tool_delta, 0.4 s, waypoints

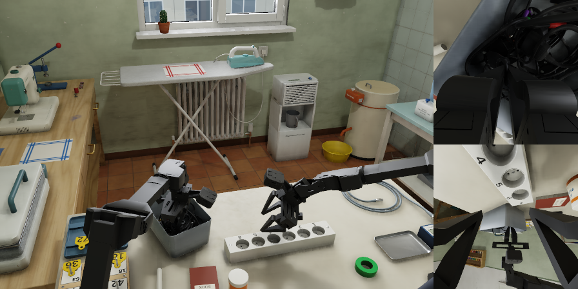R 138 674 780, -66 74 15, -15 7 -99, 66. L -109 721 807, -1 100 0, 24 0 97, 1. Camera 789, 0 48 87, 100 -1 0

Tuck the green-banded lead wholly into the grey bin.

R501500501500501500500 L497501512500500593499
